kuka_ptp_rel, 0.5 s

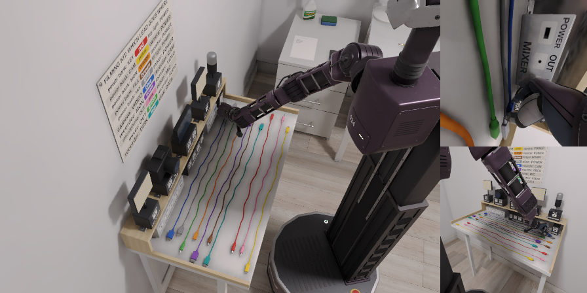R joints 17 36 -37 41 -25 -53 53, 371 -546 791, -37 -71 -60, 89 -45 -3, 5, tips 10 28 104, 13 55 107, 5 38 53, -8 35 48, -17 32 45. Torso joints 823. Base. Camera 633 627 2048, -12 -61 -78, -98 19 0

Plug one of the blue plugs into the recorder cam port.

PTP_REL {A1 -4.03, A2 4.07, A3 -0.68, A4 12.26, A5 2.98, A6 -6.19, A7 -1.81}
GRIP(0.0)
SET_torso({t1 1.0})
